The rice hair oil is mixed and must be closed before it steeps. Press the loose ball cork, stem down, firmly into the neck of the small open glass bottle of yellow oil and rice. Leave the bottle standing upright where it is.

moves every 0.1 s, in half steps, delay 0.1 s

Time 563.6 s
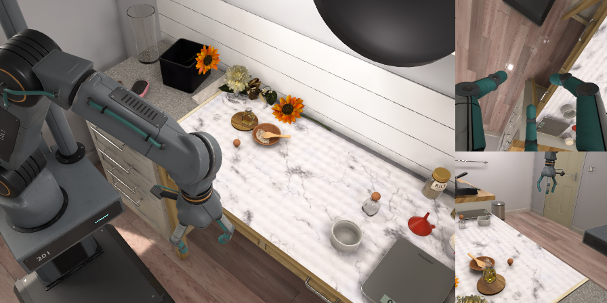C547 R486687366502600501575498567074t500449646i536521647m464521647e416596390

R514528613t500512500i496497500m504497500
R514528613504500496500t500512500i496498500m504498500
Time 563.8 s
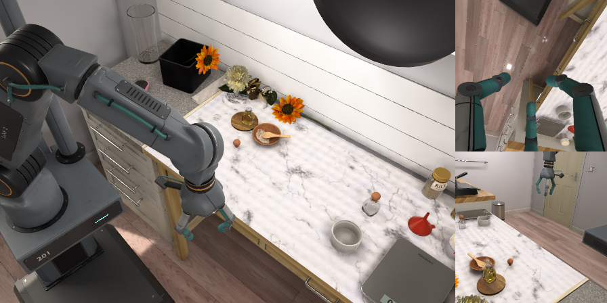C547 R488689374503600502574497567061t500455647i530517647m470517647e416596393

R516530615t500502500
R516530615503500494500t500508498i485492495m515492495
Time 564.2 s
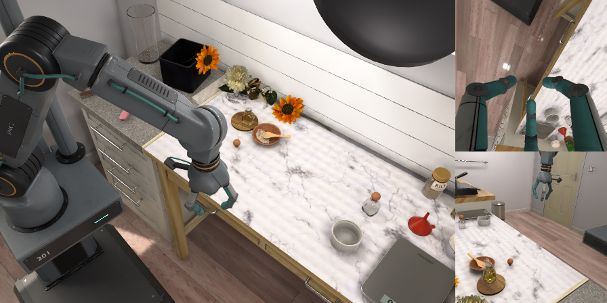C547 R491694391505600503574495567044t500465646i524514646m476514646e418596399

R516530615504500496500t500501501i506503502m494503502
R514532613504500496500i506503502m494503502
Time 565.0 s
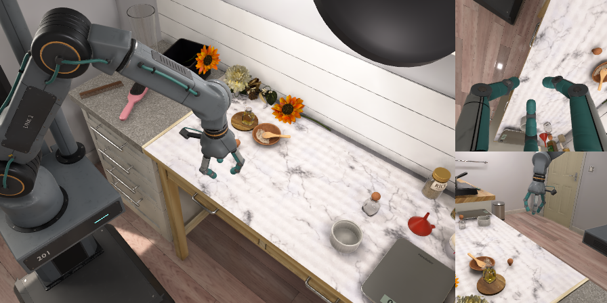C547 R496704427508599506574490566045t500469647i526515647m474515647e424600414

R516536612504500496500
R516536612
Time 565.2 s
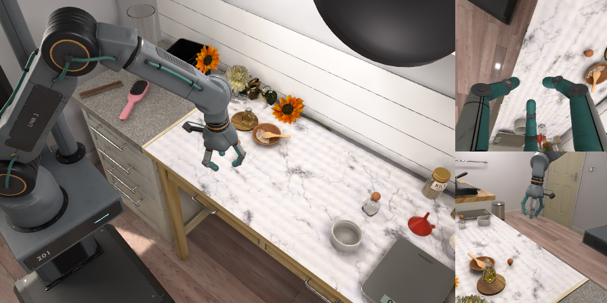C547 R497706433509599506574489566045t500469647i526515647m474515647e426602418

R514538610503500494500
R514536607503500494500
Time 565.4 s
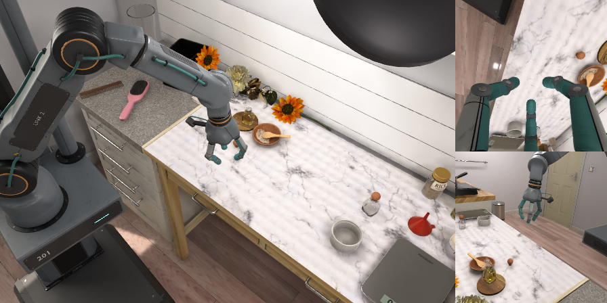C547 R499710444510599507574488566045t500469647i526515647m474515647e428604422

R514538605
R516538600504500496500
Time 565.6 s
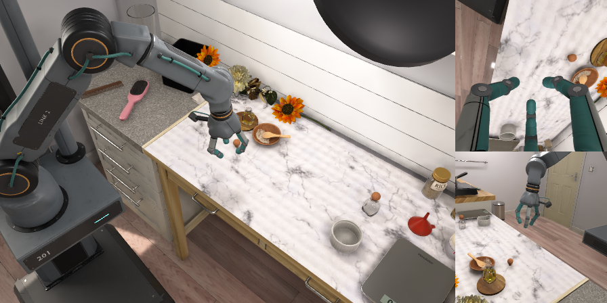C547 R500713452511599508574487566045t500469647i526515647m474515647e430607427

R514538596504500496500
R511538591
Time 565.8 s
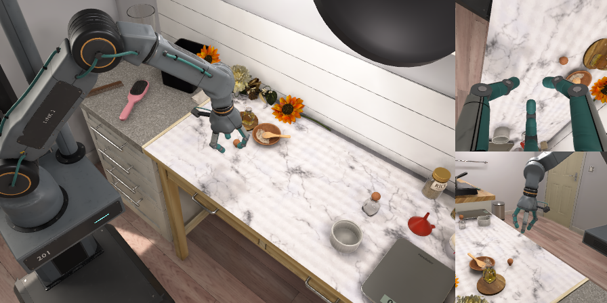C547 R502716460512599508574486566045t500469647i526515647m474515647e432610431

R511538585504498496500
R510538575
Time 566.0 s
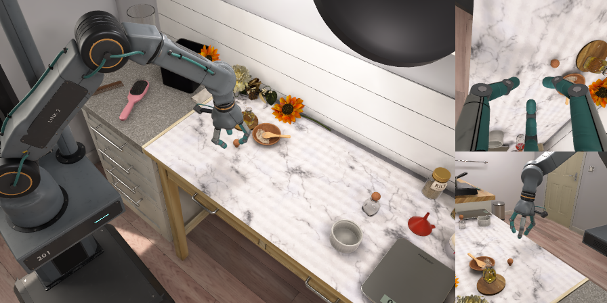C547 R503718466513599509574485566045t500469647i526515647m474515647e434613435

R509538568
R507536558503500497500
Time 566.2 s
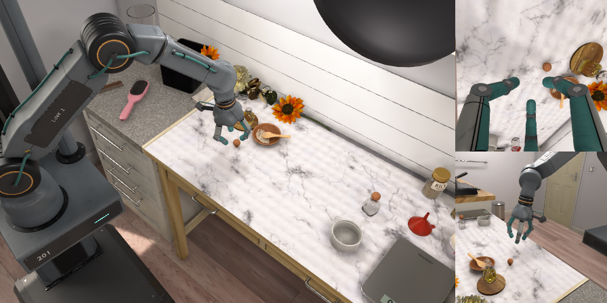C547 R504722474514599510573483566045t500469647i526515647m474515647e436616439

R506536548
R504534538
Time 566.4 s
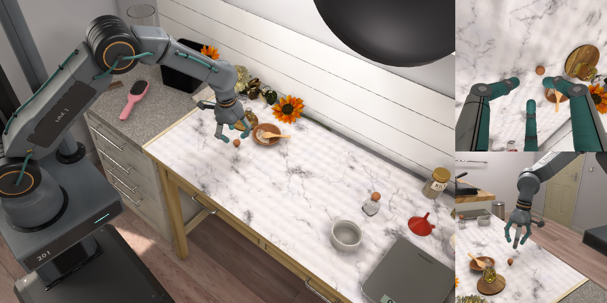C547 R504724478514598510573483566045t500469647i526515647m474515647e437619442

R504530527
R501524516501500499500
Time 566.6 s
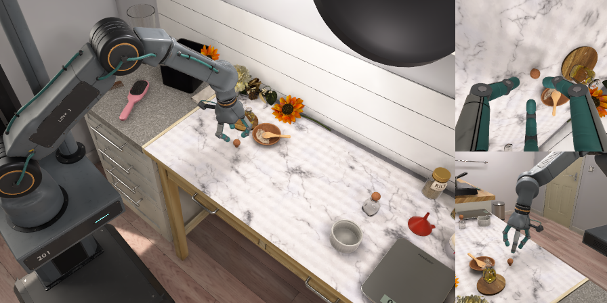C547 R505727482515598510573482566045t500469647i526515647m474515647e438622444

R500518508
hold
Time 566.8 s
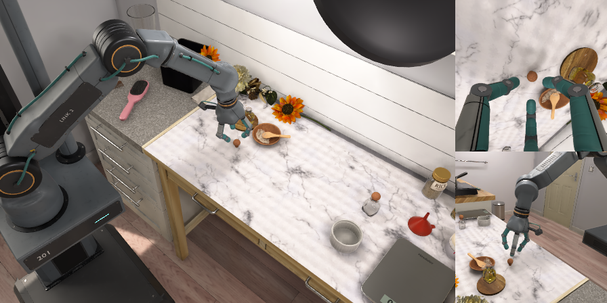C547 R505730484515598511573482566045t500469647i526515647m474515647e439624445

R499506501
hold
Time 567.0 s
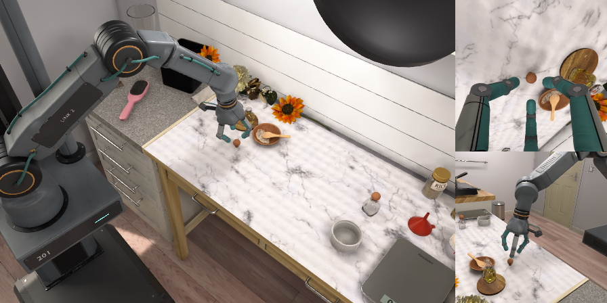C547 R505731484515598511573481566045t500469647i526515647m474515647e439624446

hold
hold
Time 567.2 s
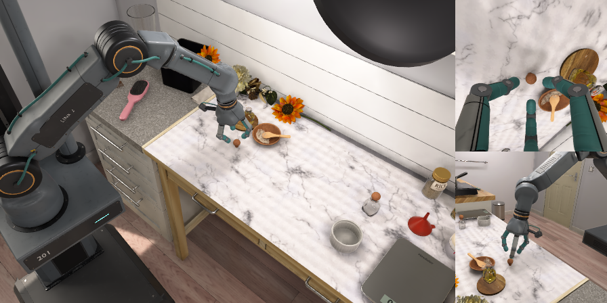C547 R505731484515598511573481566045t500469647i526515647m474515647e439625446

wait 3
R499496496
hold
hold
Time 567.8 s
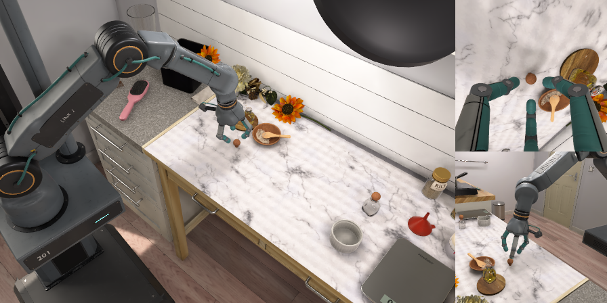C547 R505731484515598511573481566045t500469647i526515647m474515647e439625446

hold
Rt500501500i499499500m501499500
R499504499t500503499i496497498m504497498
R500512500t500509497i488493496m512493496
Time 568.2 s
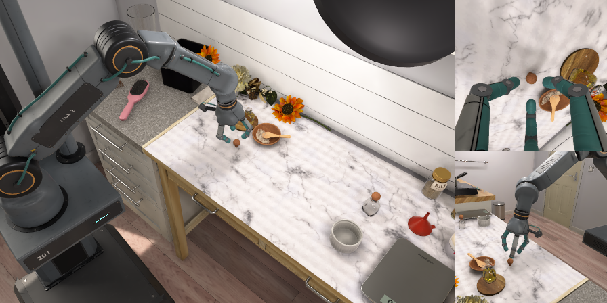C547 R505731484515598511573481566045t500470647i526515647m474515647e439624446

R501524501t500503499i496498499m504498499
R503532503t500507498i491495497m509495497
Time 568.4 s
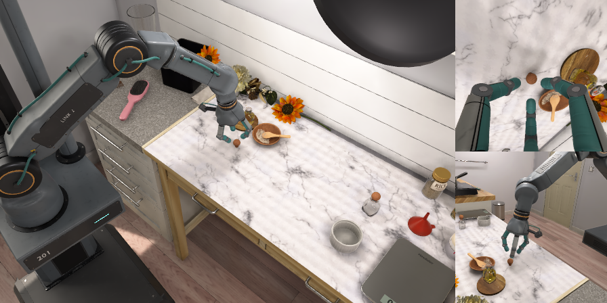C547 R505732484515598511573481566035t500473645i522512645m478512645e439625446

R504538504t500496502i506503502m495503502
R504538504t500496502
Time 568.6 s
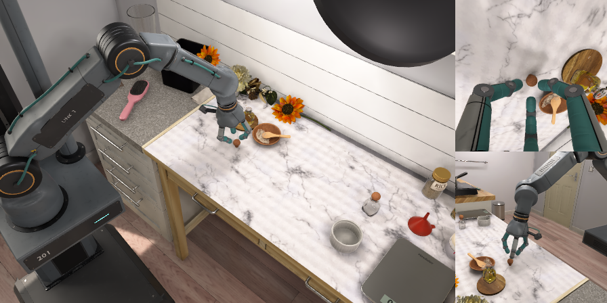C547 R506734484515598511573481566028t500476645i518510644m482510644e440626446

R504534501
R504526501i503502501
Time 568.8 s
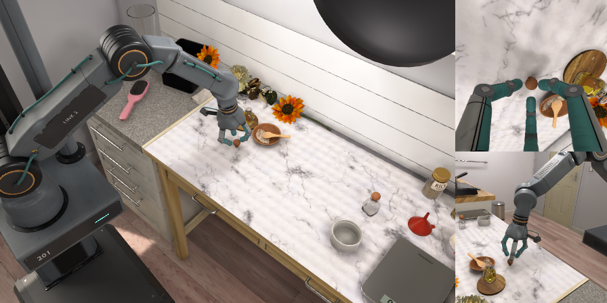C547 R506737485515598511573481566034t500474646i521512646m479512645e441628447

R503516500
R500508500
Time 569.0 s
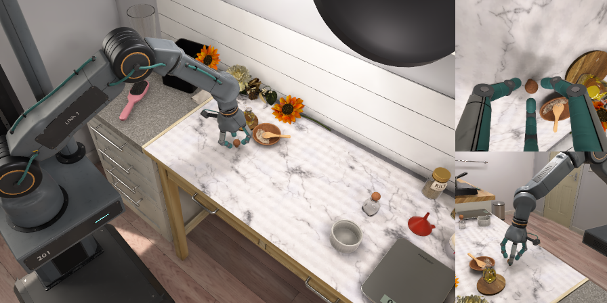C547 R506740485515598511573481566039t500472647i524513646m477513646e442630448

hold
Rt500506500i495498500m504498500
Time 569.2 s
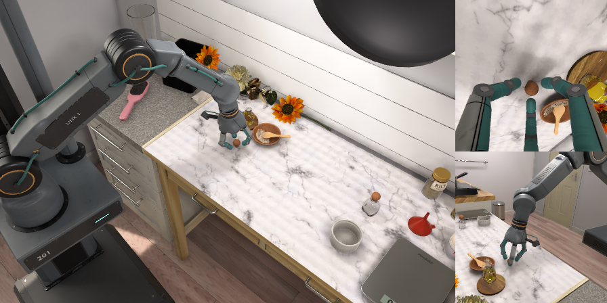C547 R507741485515598511573481566039t500472647i524514646m477513646e443631448

R499498499t500512500i490494500m510495500
Rt500512500i490494500m510494500
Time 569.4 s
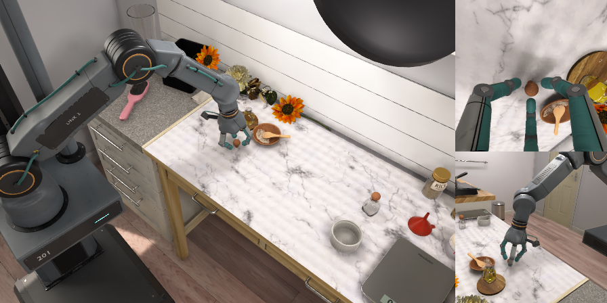C547 R507741485515598511573481566039t500472647i524514646m477513646e443631448

Rt500511500i490494500m510494500
Rt500501500i499500500m501500500
